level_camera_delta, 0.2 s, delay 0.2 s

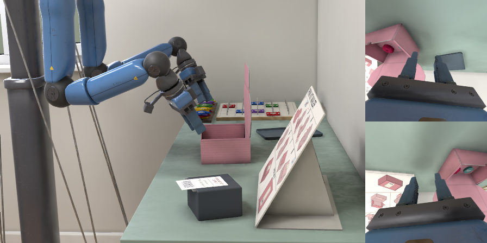R 29 366 1706, 48 85 22, -35 -4 94, 40. L 69 363 2184, 43 85 -31, 52 5 85, 40. Base. Camera 517, -1 20 98, 100 4 0

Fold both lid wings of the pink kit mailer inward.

R568488497506443494497 L575487506493563494497 B500500500
